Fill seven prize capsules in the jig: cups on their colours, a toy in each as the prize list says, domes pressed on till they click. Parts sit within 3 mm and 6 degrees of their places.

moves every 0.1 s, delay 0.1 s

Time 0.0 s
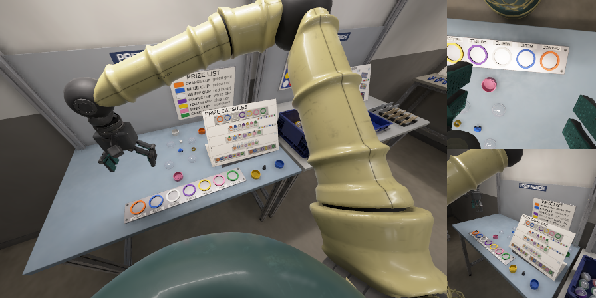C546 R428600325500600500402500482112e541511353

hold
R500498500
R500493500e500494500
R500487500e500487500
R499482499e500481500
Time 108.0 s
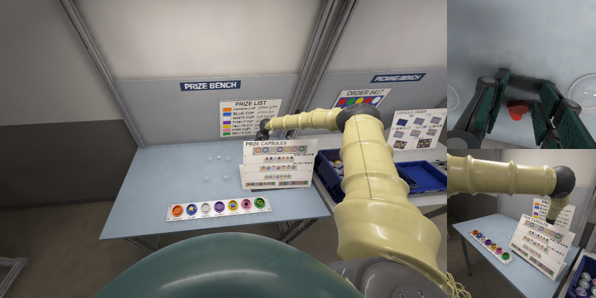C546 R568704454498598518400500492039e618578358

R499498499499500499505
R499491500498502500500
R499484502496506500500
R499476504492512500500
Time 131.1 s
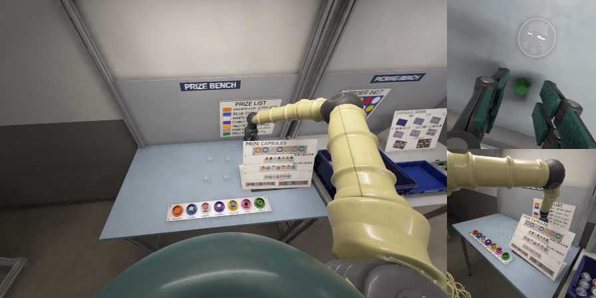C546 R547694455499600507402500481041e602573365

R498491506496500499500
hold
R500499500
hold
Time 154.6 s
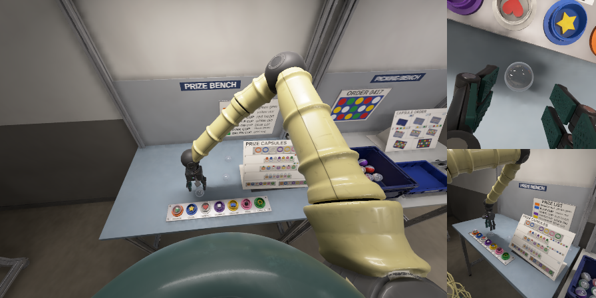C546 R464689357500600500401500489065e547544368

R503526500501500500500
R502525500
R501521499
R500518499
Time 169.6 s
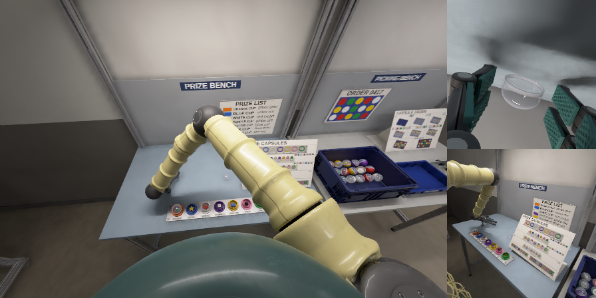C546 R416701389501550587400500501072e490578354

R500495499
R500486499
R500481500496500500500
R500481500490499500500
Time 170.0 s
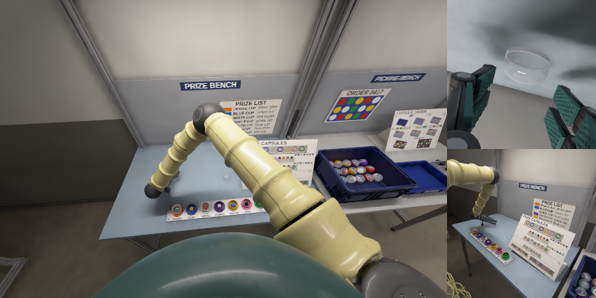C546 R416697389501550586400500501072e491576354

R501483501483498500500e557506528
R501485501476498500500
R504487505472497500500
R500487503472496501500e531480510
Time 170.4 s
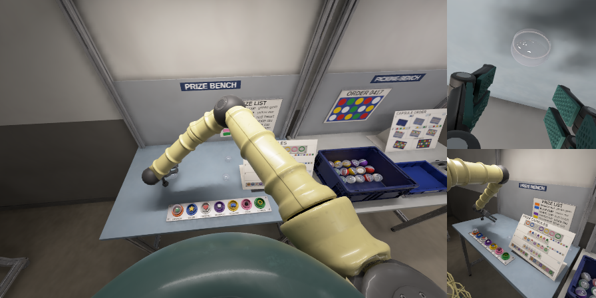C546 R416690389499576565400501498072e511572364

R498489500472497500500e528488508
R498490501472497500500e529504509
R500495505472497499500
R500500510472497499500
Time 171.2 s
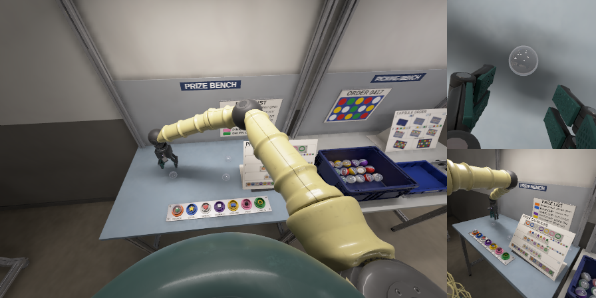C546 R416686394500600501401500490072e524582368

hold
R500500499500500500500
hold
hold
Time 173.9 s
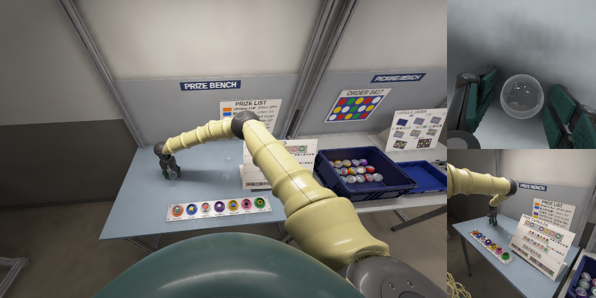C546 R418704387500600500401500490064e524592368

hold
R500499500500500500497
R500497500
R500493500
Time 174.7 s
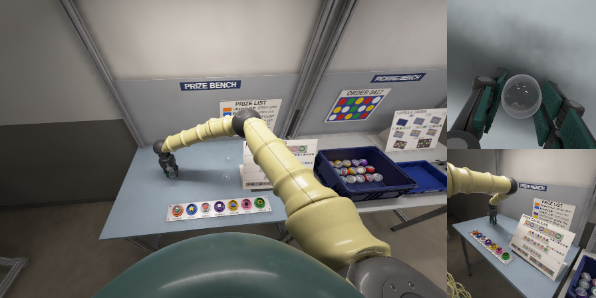C546 R418700388500600500401500490044e525589368

hold
hold
R500488500
R501475498
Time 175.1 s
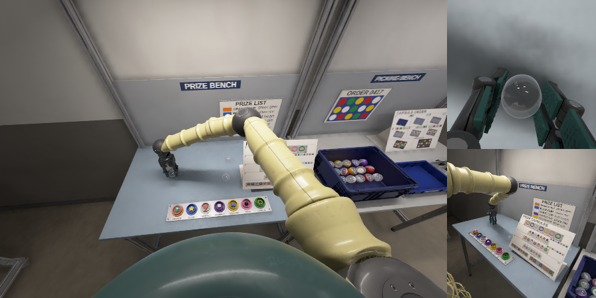C546 R418698387500600500401500490044e525588368

R509465486
R519464470
R528471457
R534483447
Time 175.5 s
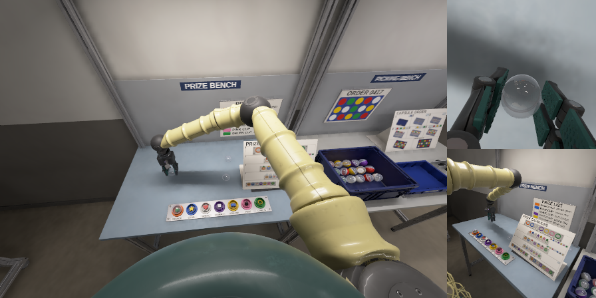C546 R424685379499600501401499490044e532578370

R537493444499500499500
R539499444
R540506444
R539511445e520500501
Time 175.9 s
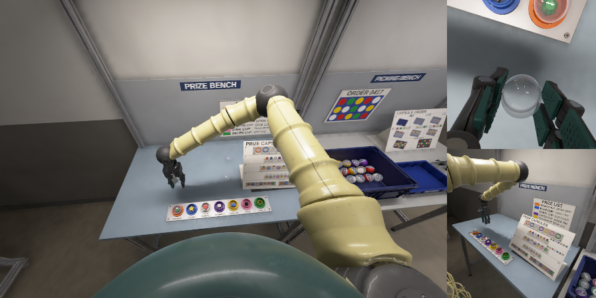C546 R442683352499600501401500490044e547568372

R537517448e515508501
R533521453e510511501
R523521466e505512501
R513517480
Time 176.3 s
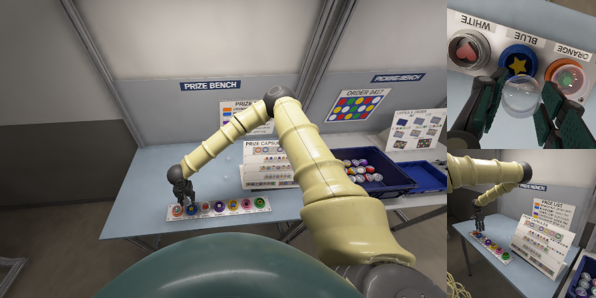C546 R456691333500600501401500490044e551571372

R506510491
hold
R500500500
R500500500500500500496
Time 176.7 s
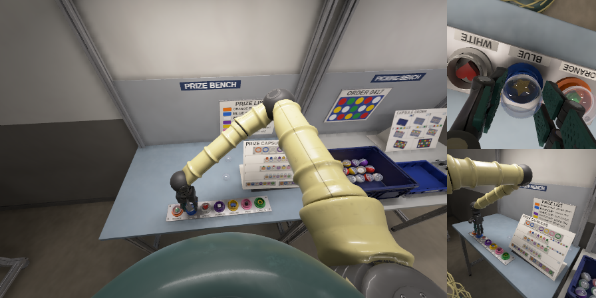C546 R458694331500600500401500490045e552573372

R500501500500500500504
R500506500
R499510500500499500490
R499509500
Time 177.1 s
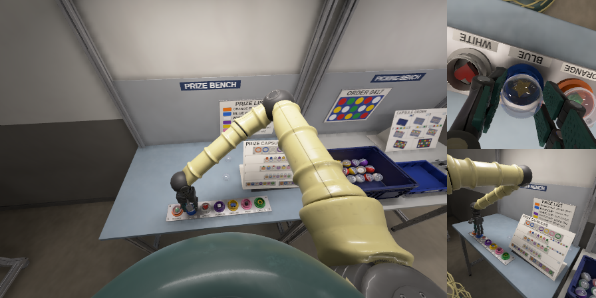C546 R458696331500600500401500489046e551574372

R500506499500500500500
R500506499
R500508499
R500510499
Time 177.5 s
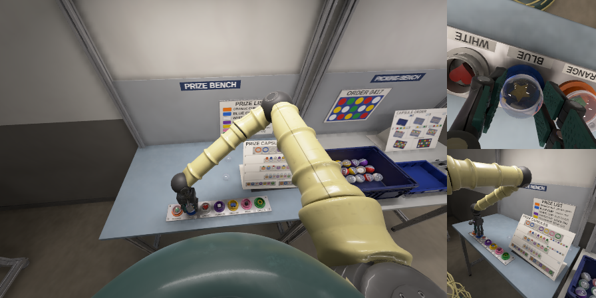C546 R457697332500600500401500489046e550575373

R500513499
hold
hold
R500507500
R500502500
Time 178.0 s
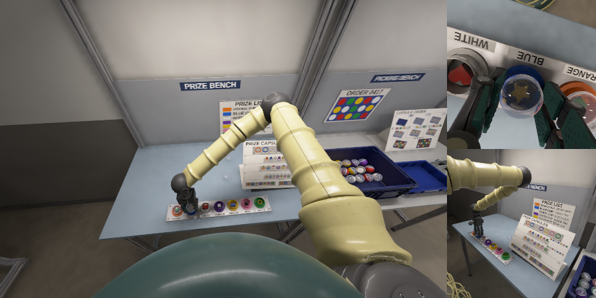C546 R457698331500600500401500489046e550575373

R500498500
R500495500
R500495499
hold
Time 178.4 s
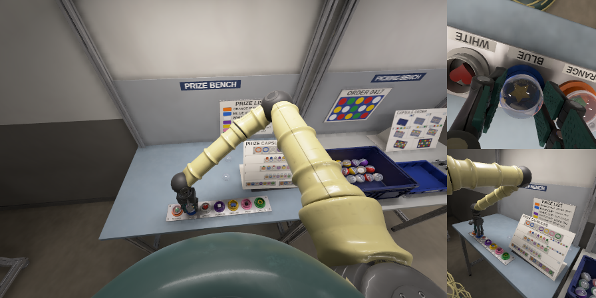C546 R458697331500600500401500489046e551574372

hold
hold
R500501500500507500500e502506500
R500503500500513500500
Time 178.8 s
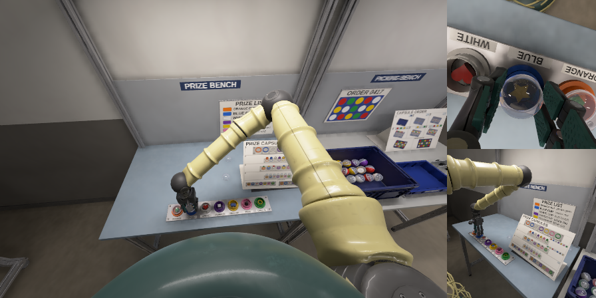C546 R458696331500600500400500490046e551575372

R500504500500510500500
R500504499500504500512
hold
R500501500
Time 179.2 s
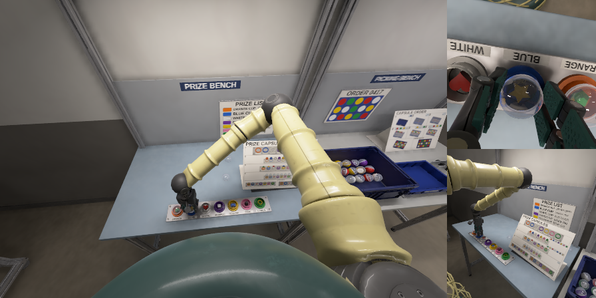C546 R458698331500600500400500502048e551577372

hold
hold
hold
R499490500
R499480500500499500506
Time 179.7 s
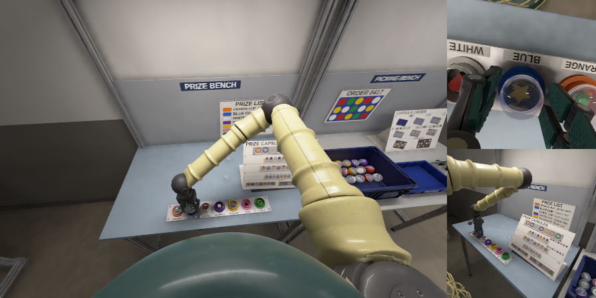C546 R458698331500600500400500502058e552576373

R500479500500494500500
R500483500500488500500
R500490501500482500500e500491499
R500497500500478500500
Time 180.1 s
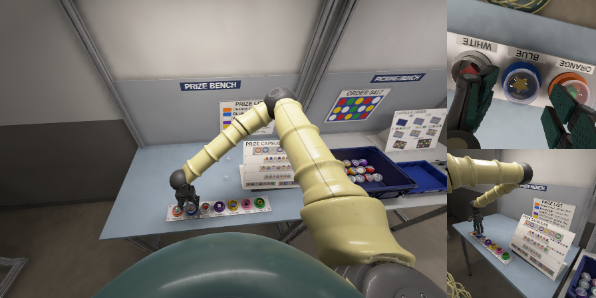C546 R458690331500600500400500493064e552570372

R500500500500478500500
R500499500500478500500
R500500500500477500500
R500500500500477500500e496496499
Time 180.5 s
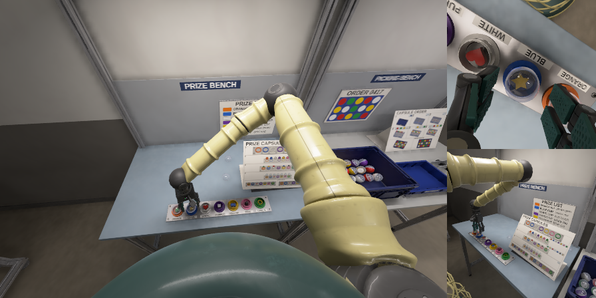C546 R458689331500600500408500461064e551567372

R500500500500477499500
R500500500500478500500
R500500500500478500500
R500500500500478500500e499496500
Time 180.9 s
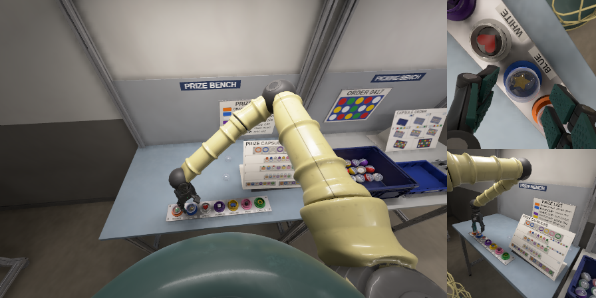C546 R458689331500600500430500428064e549564372

R500500500499479500500
R500502500499481500500
R500509500500488500500
R500516501500495500500
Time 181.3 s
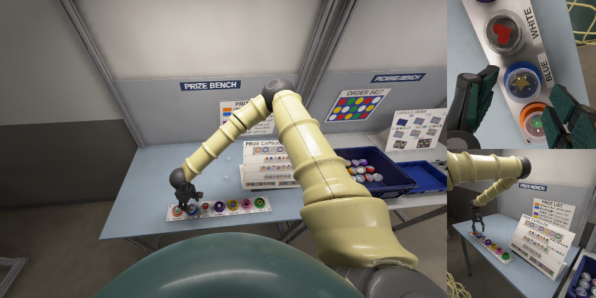C546 R458690331500600500455500411064e548564371

R500519500
R500517500500500500473
R500511500
hold
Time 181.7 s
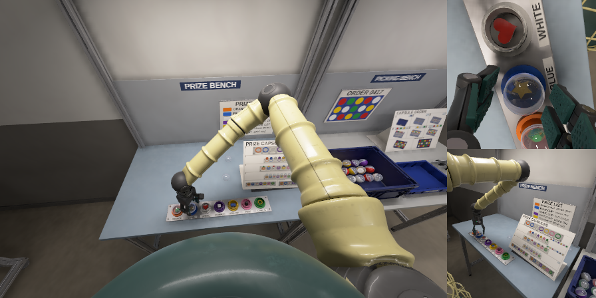C546 R458697332500600500457500410061e546568372

hold
hold
R500498501
R500495501e502498500
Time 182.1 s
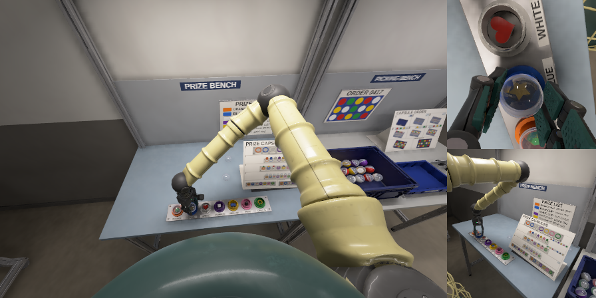C546 R458698331500600499457499410046e546569372

Re502499500
R501498501501500500500
hold
hold
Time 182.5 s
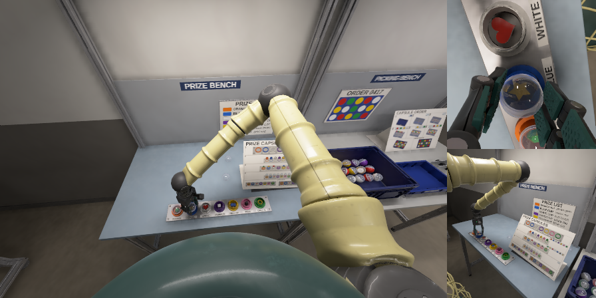C546 R458696331500600499457499410046e547568372

R499501500501497499500
R499503499501494499500
R499504499
R499504500500499500512
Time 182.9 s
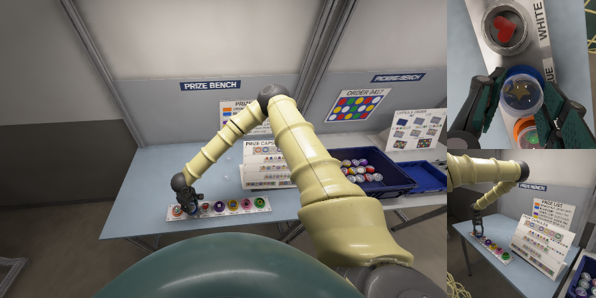C546 R458697331500600500461500408046e545568372

hold
hold
hold
hold
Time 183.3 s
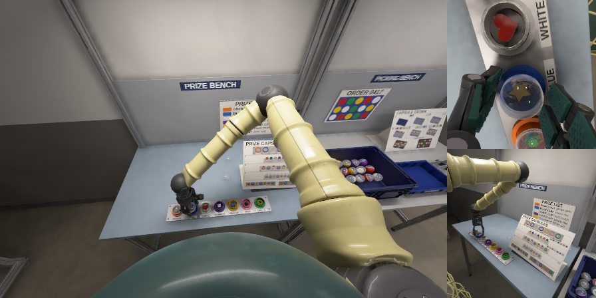C546 R457698331501600500462500408058e545569372

hold
R500491500
R500482500500499500506
R500479500500495500500
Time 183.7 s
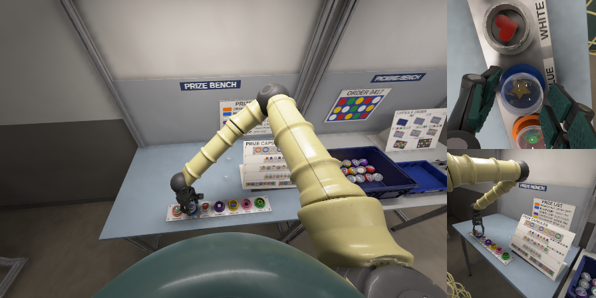C546 R457694331500600500462500407062e546566371

R500480500500490500500
R500488500500486500500
R500498501500485500500e501498500
R500510501500490500500
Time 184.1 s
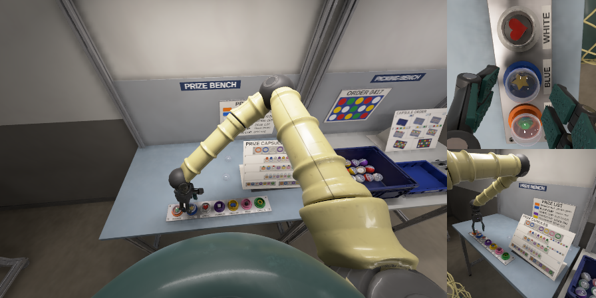C546 R458689331500600501478501403064e546560371

R500518500
R500520499
R500517500
R500510500
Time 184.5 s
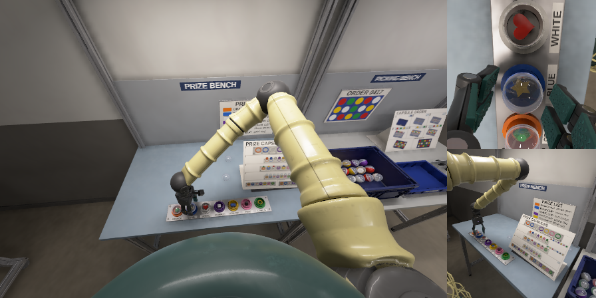C546 R458697331500600500483500401064e544567371

hold
hold
R500499500500500500472
hold
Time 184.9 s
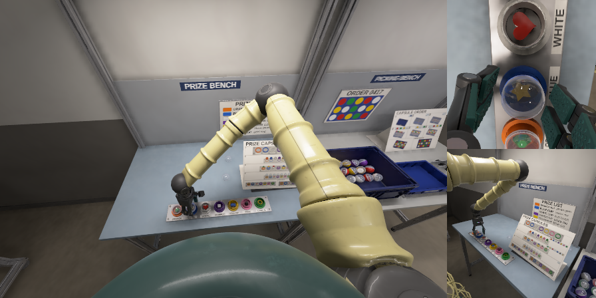C546 R458698331500600500483501401064e544567372

hold
hold
hold
R500498501
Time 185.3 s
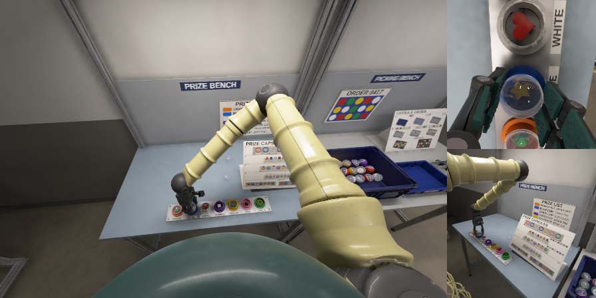C546 R458698331500600500483500401046e544567372

R500495501500500500500
hold
R500498500
hold
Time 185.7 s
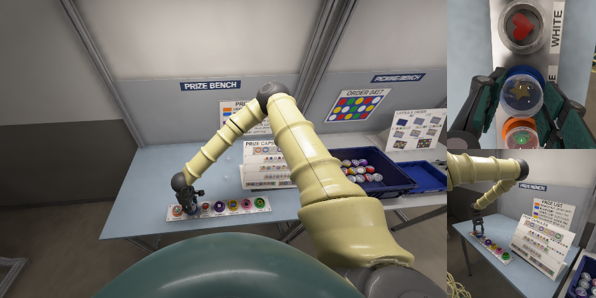C546 R458697331500600500483500401046e545566372

hold
R499502499500503500500
R499503499500505500500
R500504499
R500504499500501500512
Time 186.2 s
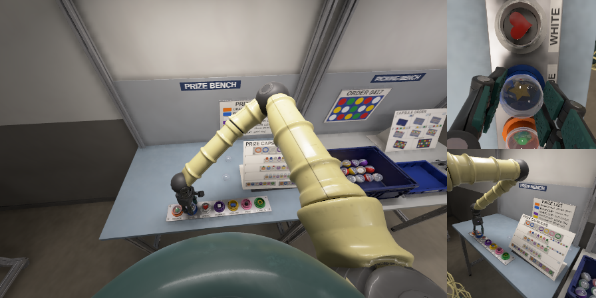C546 R457697331500600500480500402046e544567372

hold
hold
hold
hold
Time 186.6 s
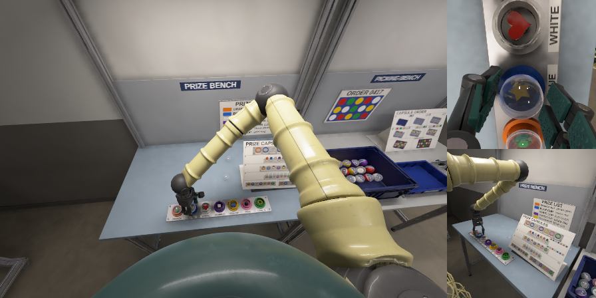C546 R457698331500600500479500402058e544568372

hold
R500490500
R501479502500502500508
R507470513500508500500e521479499
R516468527500513500500e534479498
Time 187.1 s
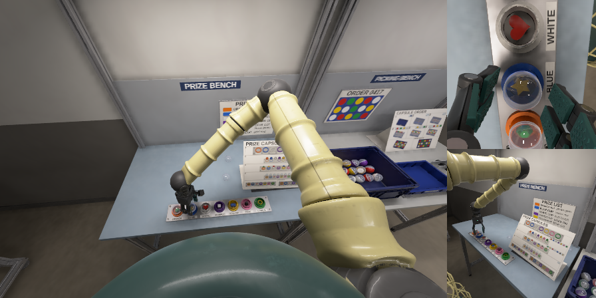C546 R459690333500600500473500404066e549562371

R524475541500516500500e544483498
R529485549500518500500e546490497
R530492553500519500500
R530496554500519500500
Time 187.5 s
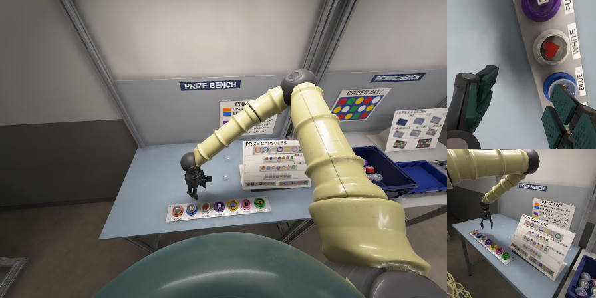C546 R470682354500600500449500414066e568556370

R530499554500519499500
R531501554500519499500
R531502555501518500500
R531503555501518500500
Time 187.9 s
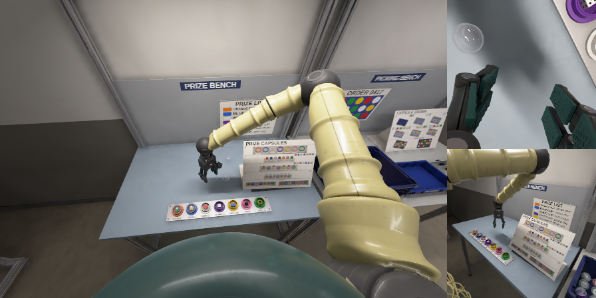C546 R482682375500600499429500429066e579556369

R530503555501519500500
R529502554501519499500
R529502555500518499500
R529502554500518500500
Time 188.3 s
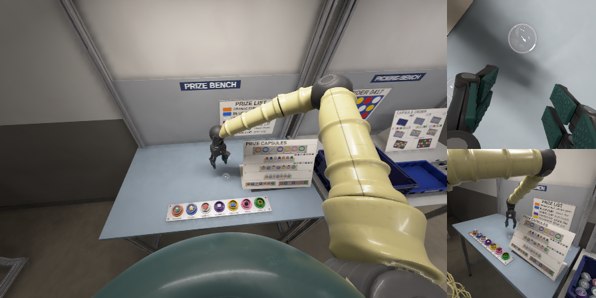C546 R495683399500600500412500452066e589559367

R528503551501518500500
R525504546502516500500
R518506534501512500500
R511506521501508499500
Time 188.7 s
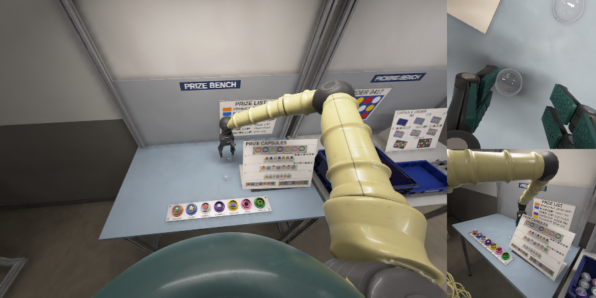C546 R507685422500600499403499477066e593565367

R505503509
R501501502
hold
hold
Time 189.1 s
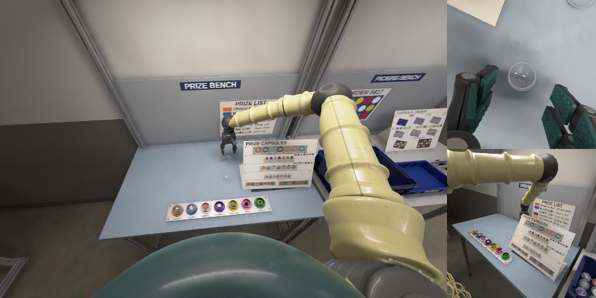C546 R508686425500600500402500480066e593565367

hold
hold
R498499499
hold
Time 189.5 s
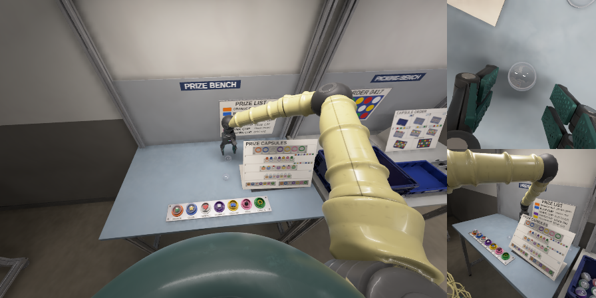C546 R508686425500600500402501480066e593565367

hold
R500500500
hold
R500501500
R500507499
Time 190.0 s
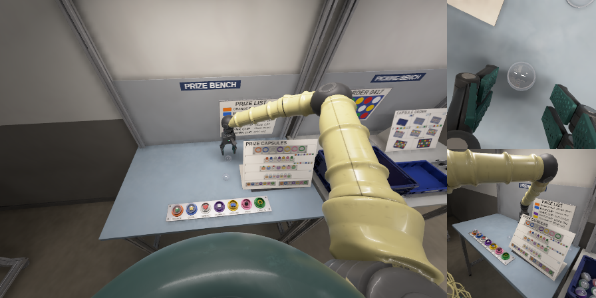C546 R508687425500600500402501480066e593565367

R500514499
R500522499
R500526500
R500525500
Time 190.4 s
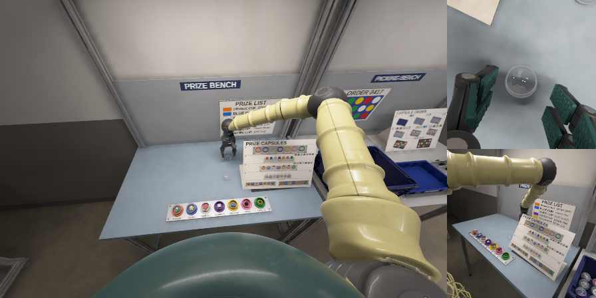C546 R508695425501600500402501480066e591571368

R500522499
R500518500
R500514499
R500508499
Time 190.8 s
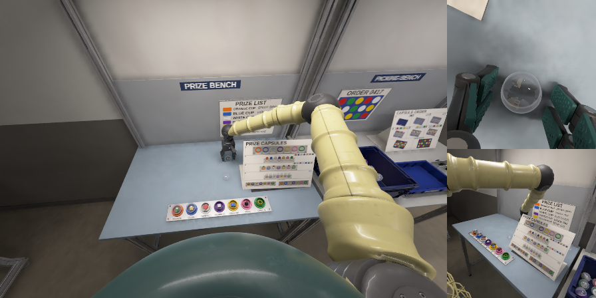C546 R508704424501600500402501480066e589576369

hold
hold
hold
hold
R500500500500500500478
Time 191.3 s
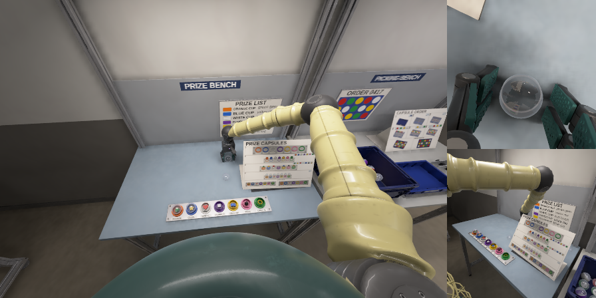C546 R508704424501600500402501480066e589576369

hold
hold
hold
R499498500
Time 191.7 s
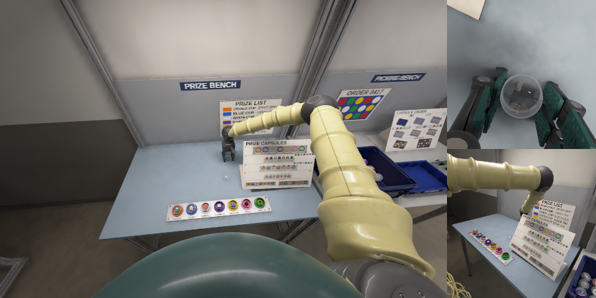C546 R508704424500600500402500480045e589576369

R499488500
R499476498
R495462487
R490456472
